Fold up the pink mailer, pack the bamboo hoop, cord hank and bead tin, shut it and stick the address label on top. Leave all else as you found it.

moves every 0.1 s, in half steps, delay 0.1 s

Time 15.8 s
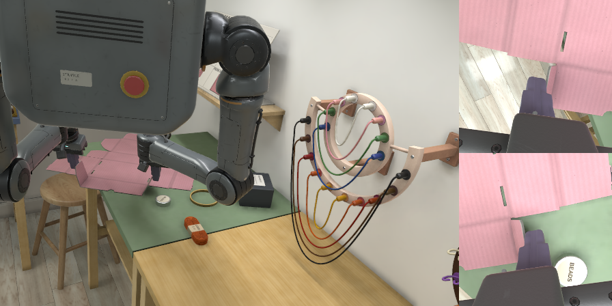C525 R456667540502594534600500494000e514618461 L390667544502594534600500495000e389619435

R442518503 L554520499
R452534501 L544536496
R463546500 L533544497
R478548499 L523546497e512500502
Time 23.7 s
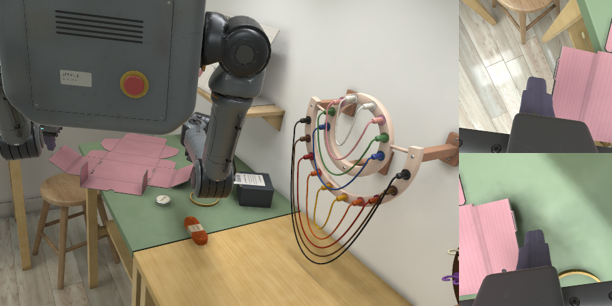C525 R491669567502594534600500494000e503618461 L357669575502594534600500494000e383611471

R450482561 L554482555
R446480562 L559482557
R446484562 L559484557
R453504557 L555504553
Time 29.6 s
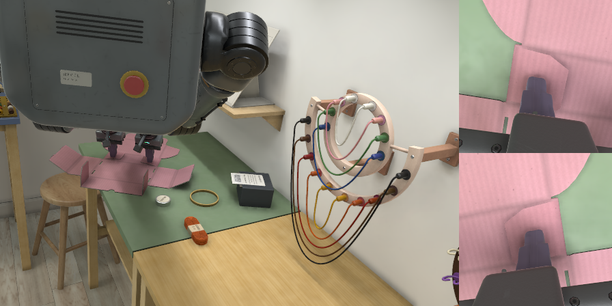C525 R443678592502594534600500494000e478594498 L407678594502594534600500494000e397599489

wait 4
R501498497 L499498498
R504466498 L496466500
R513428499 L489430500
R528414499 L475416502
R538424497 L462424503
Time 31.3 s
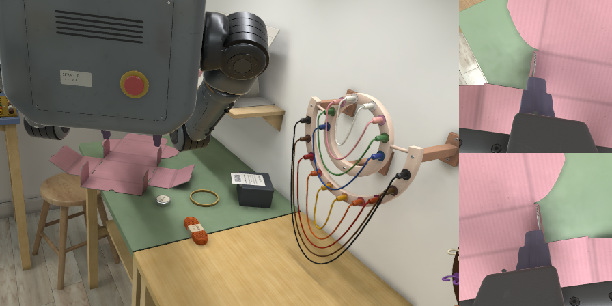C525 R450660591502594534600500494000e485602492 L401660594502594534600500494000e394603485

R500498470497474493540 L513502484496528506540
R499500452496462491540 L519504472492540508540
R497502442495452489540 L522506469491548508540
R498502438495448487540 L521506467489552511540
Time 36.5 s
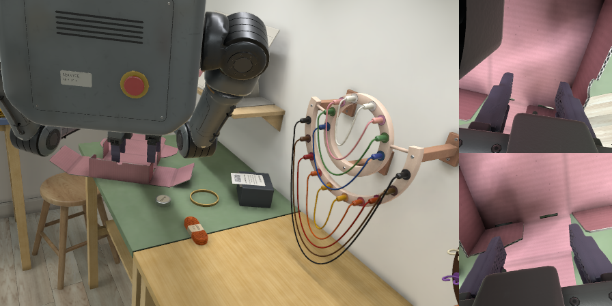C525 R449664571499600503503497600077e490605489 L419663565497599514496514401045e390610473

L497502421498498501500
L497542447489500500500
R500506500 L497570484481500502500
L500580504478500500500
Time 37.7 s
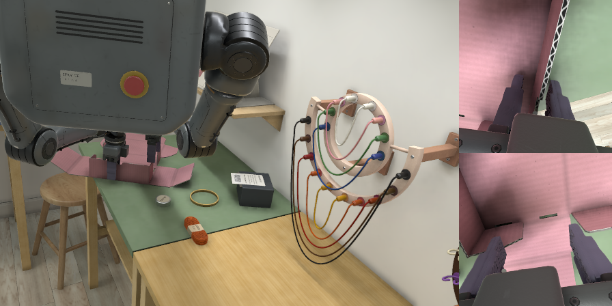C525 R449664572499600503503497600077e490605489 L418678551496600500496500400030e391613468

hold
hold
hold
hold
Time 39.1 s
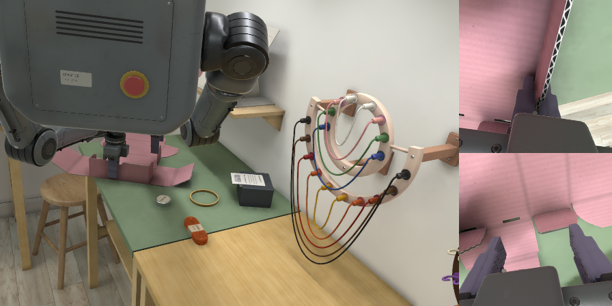C525 R450661588499599516503484599077e491599499 L418677551496600501497501400007e391613468

R500584522
R499560503503500501500
R500520500
hold
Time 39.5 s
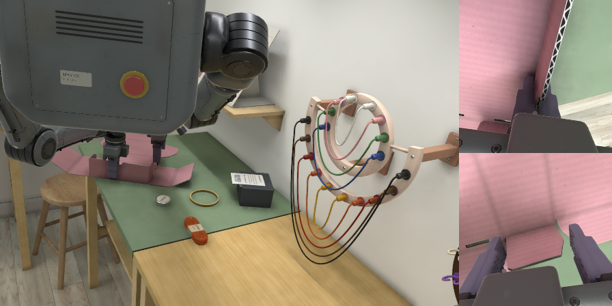C525 R451674596499598522503478597077e489590506 L418678551496600501496501400007e391613468

hold
R500500489
R498496481
R499484472496502500500
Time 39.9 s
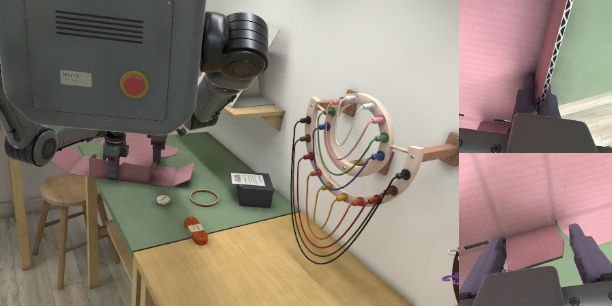C525 R451674595498597523503477597077e489592505 L418678551496600501497501400007e391613468

R500468470489502500500
R500464463487500499500
R498468460487498499500
R497476451487498499500
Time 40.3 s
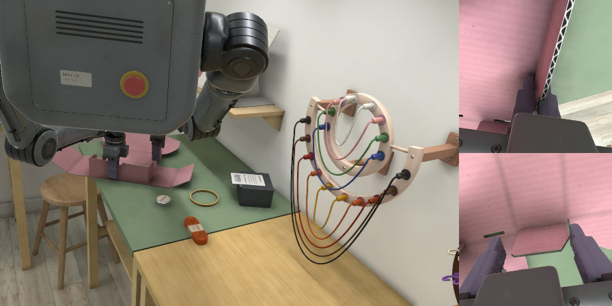C525 R451668589499598517504483598078e492598500 L418678551496600500495500400007e391613468

R498480449485500500500
R499486446486500502500
R498492449486500502500
R499502446485500500500
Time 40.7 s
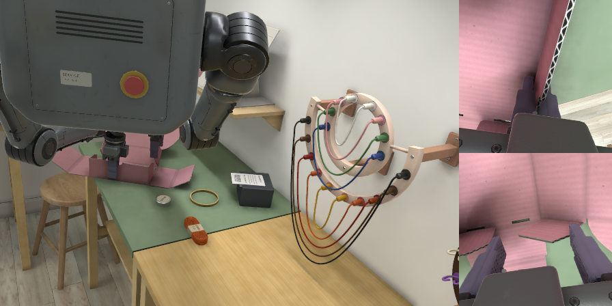C525 R450662579498600509504491600078e491602494 L418678551496600500495500400007e391613468

R497510447484500498500
R498518449484500498500
R499522452485500500500
R501522467487500501500
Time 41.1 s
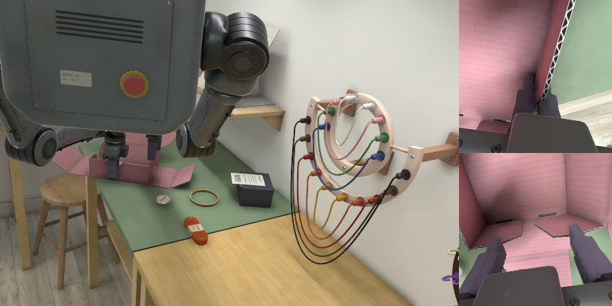C525 R450661570498600501504499600078e490606488 L418678551496600500495500400007e391613468

hold
hold
hold
R504518500496504500462
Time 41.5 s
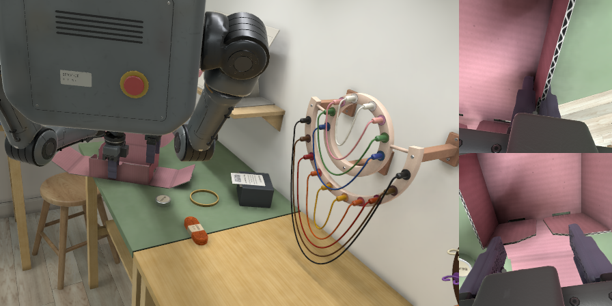C525 R450662566498600498504502600077e489607486 L418678551496600500495500400007e391613468

R507520506497506499500
hold
hold
hold
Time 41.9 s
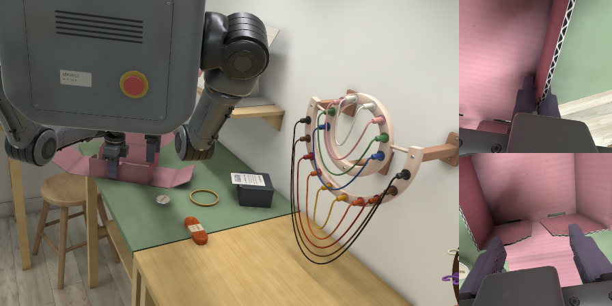C525 R450662567498600500505500600076e490607486 L418678551497600500495500400007e391613468

hold
R505520496496502500500
R502518499500502500500
R502518499502502499500
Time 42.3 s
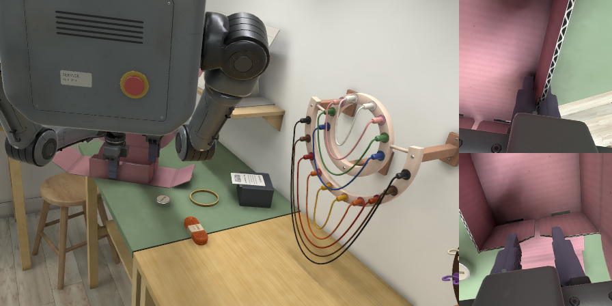C525 R450664567498600499506502600039e490607486 L419678551497600500496500400007e391613468

R501522497502502499500
hold
hold
hold
L499500498503498501511
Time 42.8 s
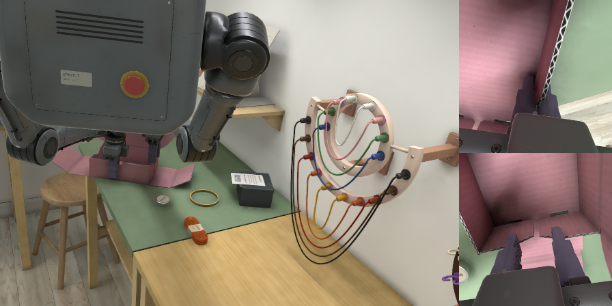C525 R450664567498600500507500600039e491607486 L419678551497600500495499400007e391613468

hold
R500520496500500500500
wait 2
R500520496 L499500498500498500500
L499478498506498499500
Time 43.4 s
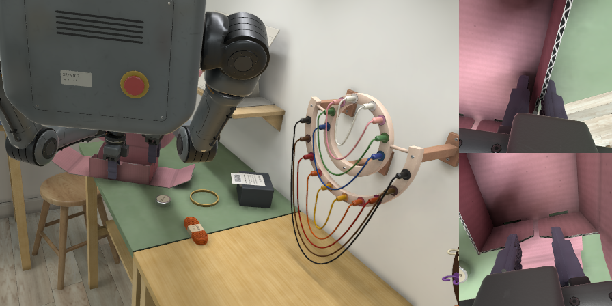C525 R450664567498600501507499600038e491607486 L419678551496600500496500400018e391613468

L500436500522500500500
L489414505530496498500
L472418512531484496500
L450442526522472491500
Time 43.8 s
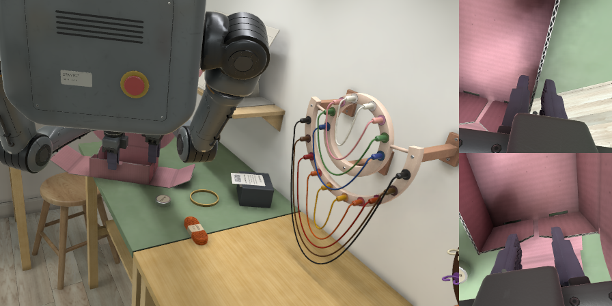C525 R450664567498600501507499600038e491607485 L418666552497599514498514401018e389615461

L428474540512460486500
L415492549507450486500
L410498549506448484500
L409500546506450484500
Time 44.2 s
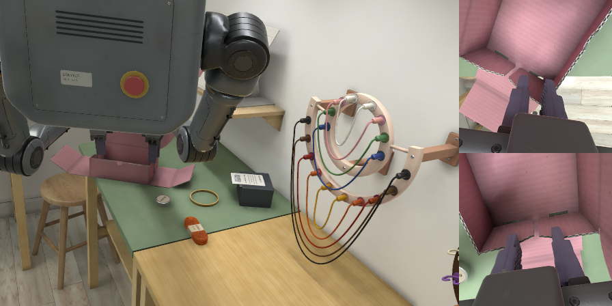C525 R450664567498600501507499600038e491607485 L403658560500597525528524407018e386616460

L409502541506448484500
L410506534506444482500
L412512522506444482500
L414516513506444484500
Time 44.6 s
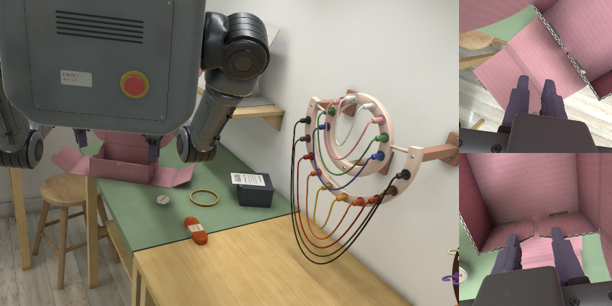C525 R450664567498600501507499600038e491607485 L383659569502596529566521428018e385614464

L415518506506444484500
L418520502506444482500
L421520503506444482500
L436534503506450484500
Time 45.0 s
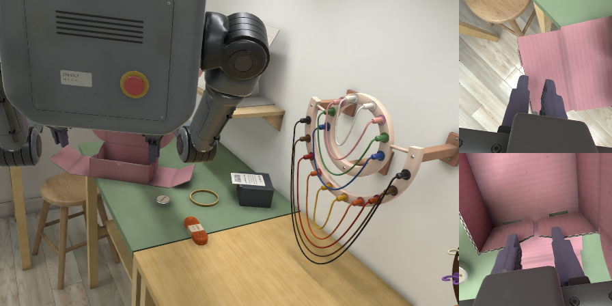C525 R450664567498600501507499600038e491607485 L365662572501594534592512463018e384614465

L464554502506458489500
L488552498503472492500e507498501
L497526497501488497500e507498501
hold
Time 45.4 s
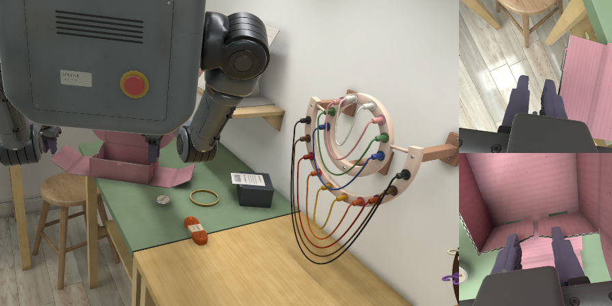C525 R450664567498600501507499600038e491607485 L355672572499593537600503494018e384613466

L502500499
hold
L500500500e490502498
Le473502494
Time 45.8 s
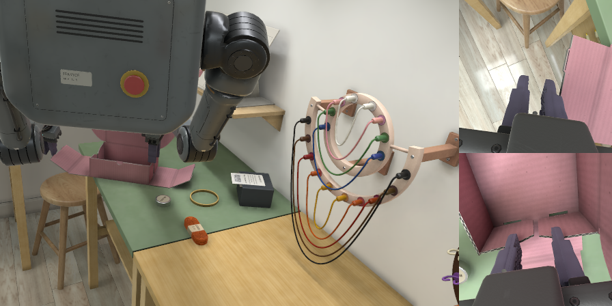C525 R450664567498600501507499600038e491607485 L356673573499593538600503496018e385613466

Le462500492
Le458498494
Le456496495
Le455494497
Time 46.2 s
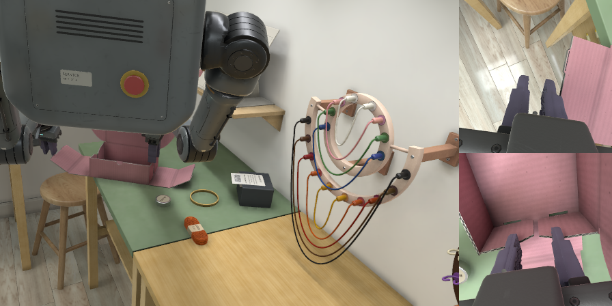C525 R450664567498600501507499600038e491607485 L356673573498593538600504496018e377613465

Le454492500
L507500497500502496482e464492502
L529496496499504487500e498498505
L548488495498506481500
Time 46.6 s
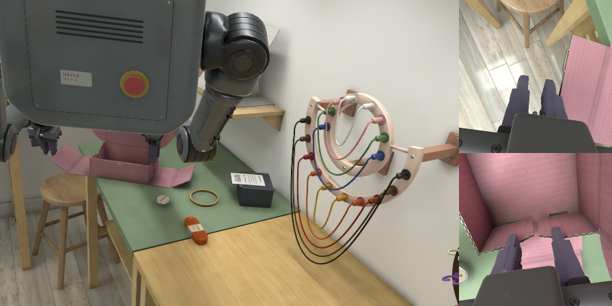C525 R450664567498600501507499600038e491607485 L356673572499593538600503495018e368612464

L557474495498510475500
L569472494498514470500
L583476495497514468500
L576490496497514468500
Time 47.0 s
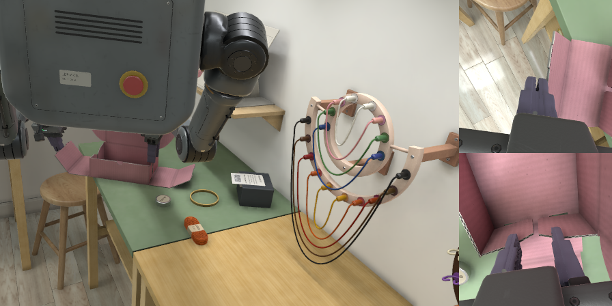C525 R450664567498600501507499600038e491607485 L366667572518591537598485489000e377612468

L540522498497512473500
L508552499497510477500
L493564499499506487500
L492558497500502496500
